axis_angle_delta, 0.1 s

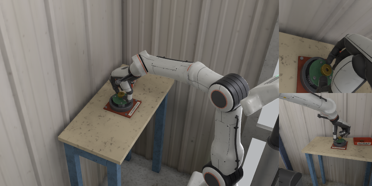R 596 -229 801, -1 0 -100, 87 -49 -1, 22, tips 24 36 155, 24 97 156, 9 62 105, -14 57 94, -31 56 85. Camera 17 874 1880, 31 -70 -65, -91 -42 2

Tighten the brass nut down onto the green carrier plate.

position: 0.0 -0.1 0.0; rotation: 0.02 -0.04 1.00 11.0; gripper: 2.1; thumb: 0.0 0.0 0.0; index: 0.0 0.0 0.0; middle: 0.0 0.0 0.0; ring: 0.0 0.0 -0.1; little: 0.1 0.0 -0.1
